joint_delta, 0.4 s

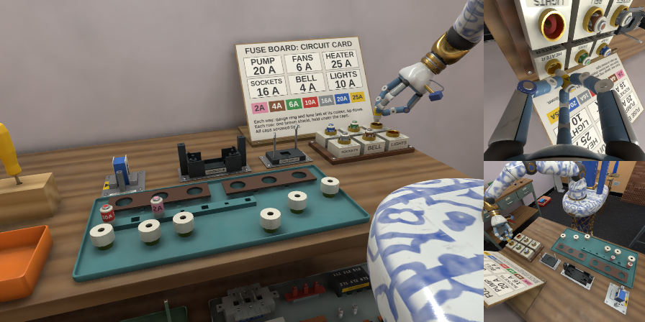R joints 32 67 -5 53 47 71 -114, 658 -215 100, 33 54 -77, 39 67 63, 16, tips 0 -11 145, 16 9 147, -16 9 147. Torso joints 579. Base. Camera -110 384 371, 88 -21 -43, -24 -97 -4

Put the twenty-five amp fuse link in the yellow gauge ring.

R506521506493503491488485t499501500i490498496m510498496 B500500500
